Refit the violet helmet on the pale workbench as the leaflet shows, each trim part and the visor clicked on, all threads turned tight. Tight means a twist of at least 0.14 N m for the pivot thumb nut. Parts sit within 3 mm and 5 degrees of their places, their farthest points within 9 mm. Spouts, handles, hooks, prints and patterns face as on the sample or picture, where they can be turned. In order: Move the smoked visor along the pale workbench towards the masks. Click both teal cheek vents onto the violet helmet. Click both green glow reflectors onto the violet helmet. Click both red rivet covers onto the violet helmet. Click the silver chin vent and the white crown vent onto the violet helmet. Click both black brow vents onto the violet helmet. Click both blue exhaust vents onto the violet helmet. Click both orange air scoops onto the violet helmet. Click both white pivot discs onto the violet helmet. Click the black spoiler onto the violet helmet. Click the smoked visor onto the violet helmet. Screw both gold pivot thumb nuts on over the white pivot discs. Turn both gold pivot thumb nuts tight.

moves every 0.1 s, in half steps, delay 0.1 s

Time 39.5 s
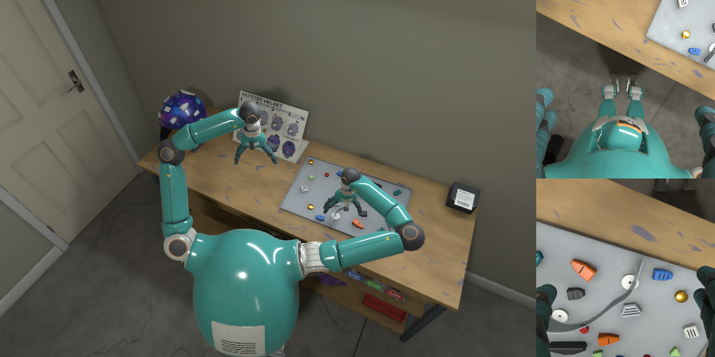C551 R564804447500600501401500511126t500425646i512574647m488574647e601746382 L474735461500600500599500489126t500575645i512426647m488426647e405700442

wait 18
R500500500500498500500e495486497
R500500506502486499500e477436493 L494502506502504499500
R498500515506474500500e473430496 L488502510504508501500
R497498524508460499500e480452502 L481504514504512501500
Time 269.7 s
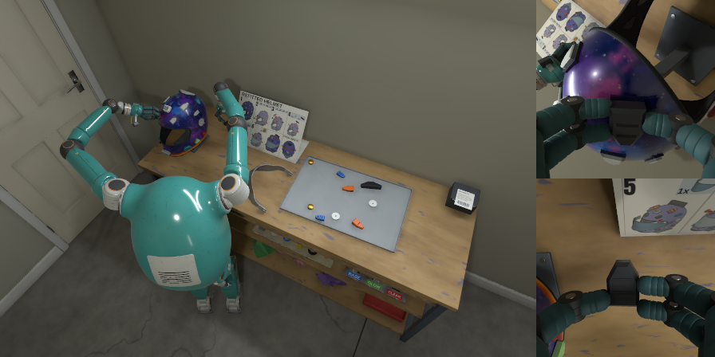C551 R426809597500600501588501453021t500479630i512517631m488517631e450751526 L339783587577556530436570533022t500521629i512482630m488482630e272751498

L505504503
hold
hold
hold
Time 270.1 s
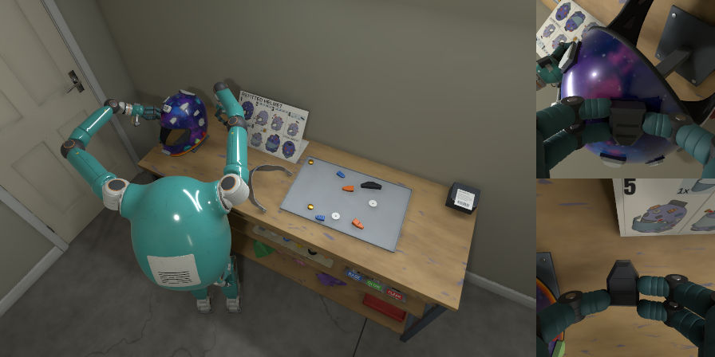C551 R426809597500600501588501453021t500479630i512517631m488517631e450751526 L340784588577556530436570533022t500521629i512482630m488482630e272751498

hold
L505504503t500481490i500516493m500516492
L509508503t500479488i500518491m500518490
L514510504m500519490
L516512505
L519514507
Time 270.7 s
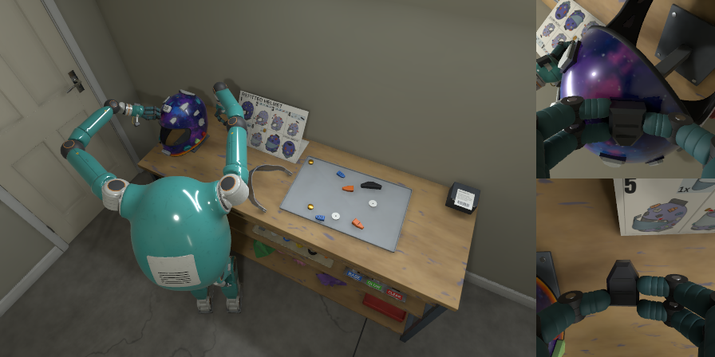C551 R426809597500600501588501453021t500479630i512517631m488517631e450751526 L340784588577556531436570533022t500521629i512482630m488481629e272751498

L521516508t500479488
L523518507
L523518507
hold
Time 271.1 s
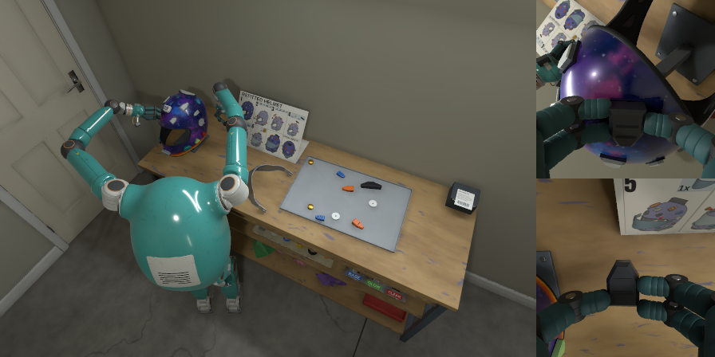C551 R425809597500600501588501453021t500479630i512517631m488517631e450751526 L340784588577555531436569534022t500521628i512482629m488481629e273751499

hold
L516514505
L509508503
L505504503
L500502500
L500500500
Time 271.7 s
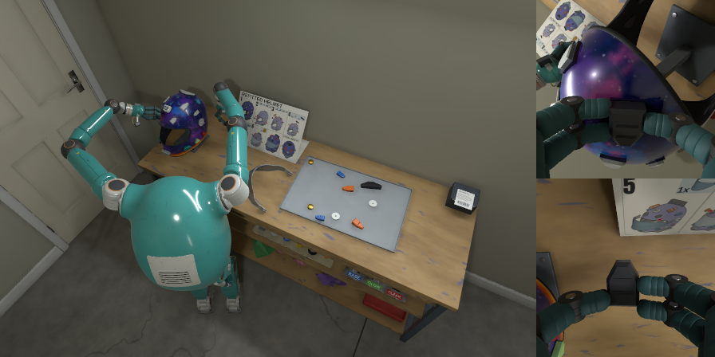C551 R426809597500600501588501453021t500479630i512517631m488517631e450751526 L340784588577556530436570534022t500521629i512482629m488482629e272751499

L497498499t500478487i500519491
hold
L496498499
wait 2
Lt500488493i500510495m500510495
Lt500500499i500501500m500501500
